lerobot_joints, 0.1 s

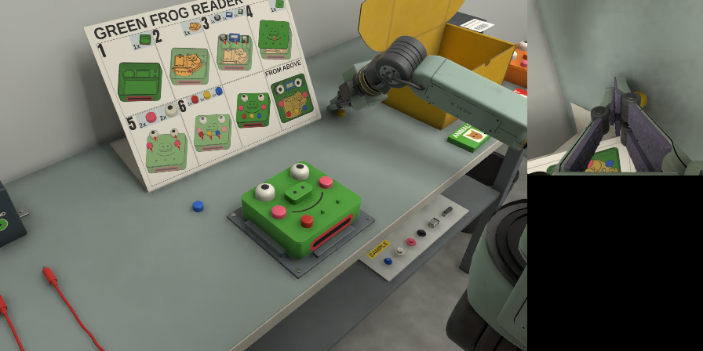R joints 83 82 -79 103 -116 62 119, 822 -296 22, 70 -10 -71, -70 9 -71, 0. Torso joints 546. Camera 162 342 555, 64 -42 -64, -56 -83 -1
{"j1.pos": 83.0, "j2.pos": 82.5, "j3.pos": -79.3, "j4.pos": 102.7, "j5.pos": -115.9, "j6.pos": 61.8, "j7.pos": 119.2, "grip.pos": 0, "t1.pos": 546.5}

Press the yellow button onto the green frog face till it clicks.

{"j1.pos": 86.0, "j2.pos": 82.1, "j3.pos": -79.3, "j4.pos": 106.9, "j5.pos": -116.1, "j6.pos": 62.6, "j7.pos": 120.1, "grip.pos": 0, "t1.pos": 546.5}
